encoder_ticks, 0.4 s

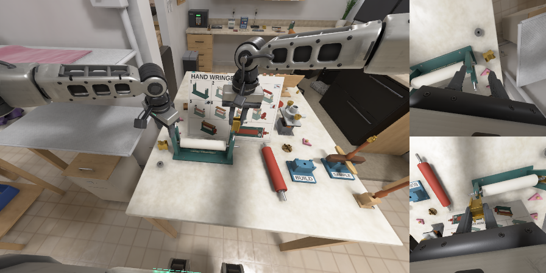R joints 105 20 -112 84 -74 76 -119, 489 -76 218, 0 0 -100, 2 100 0, 25. L joints 92 40 -100 103 78 -81 32, 471 174 175, 16 9 -98, 52 84 16, 50. Torso joints 471. Base. Head 4 48. Camera 119 6 542, 67 5 -74, 7 -100 0
3244,2279,779,3007,1207,2909,689,25,3089,2503,907,3217,2941,1121,2411,50,471,0,0,2048,2094,2594

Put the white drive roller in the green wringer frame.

3248,2280,782,3006,1209,2913,688,14,3094,2570,866,3179,2935,1216,1903,50,468,0,0,2048,2094,2594
